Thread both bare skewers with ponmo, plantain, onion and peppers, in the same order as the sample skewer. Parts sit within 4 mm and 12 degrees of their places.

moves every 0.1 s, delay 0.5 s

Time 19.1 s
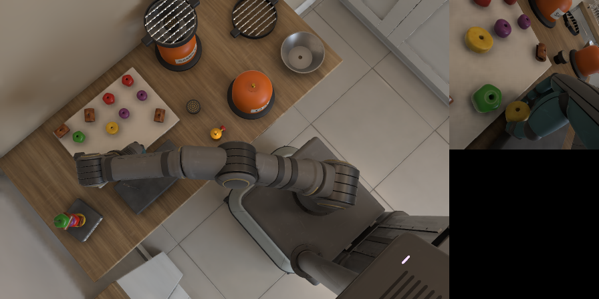C580 R443767290495597478562520576017t513518604i513559605m506537560e509709280

R501490503501498503500m500500498
R501481505503496505500
R502473506505494508500
R503464507508492511500m500501498
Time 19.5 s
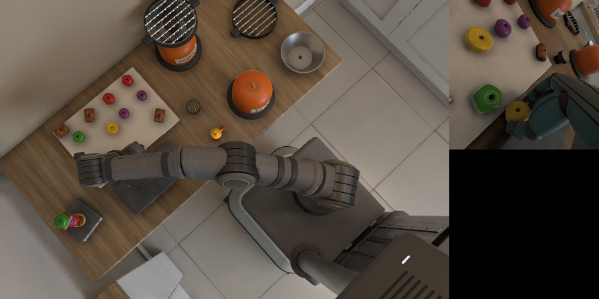C580 R443767290495597478562520576017t512518605i512559605m506537556e509709281

R505459506509490514500
R507455504510488516500e539450493
R509454500511486518500e544451491
R511455497511485518500e548454489
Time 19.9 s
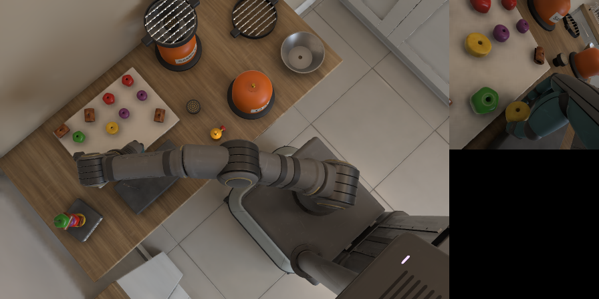C580 R443763291492598480559521578017t512518605i512559605m506537554e512705281

R513457494511484519500
R514460491511484519500
R515462488511484519500
R516464485511484519500
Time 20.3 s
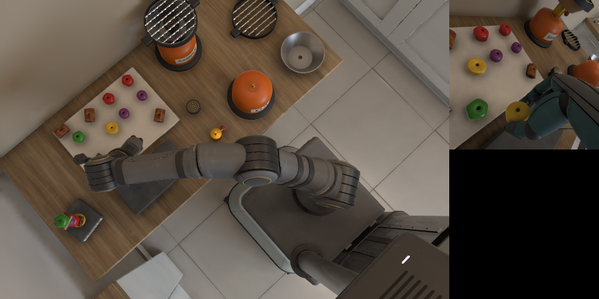C580 R444753293481597487548521585018t512518605i512559605m506538553e519694281

R517466482510483519500
R519468479509483518500
R520470476509483518500
R521473473509483518500
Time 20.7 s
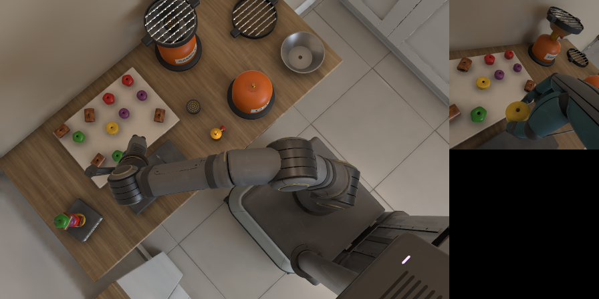C580 R447738290462592494527517595018t512518605i512559605m506538553e537678276

R521477470508484517500
R518484473506487514500
R515489478504490510500
R509494486
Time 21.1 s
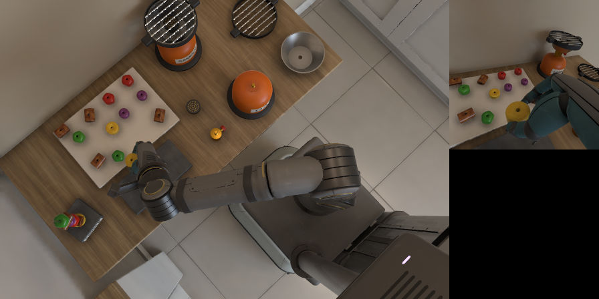C580 R451729285447585496510511599018t512518605i512559605m506538553e549673273

R505497493
R502499498501499501500
hold
hold
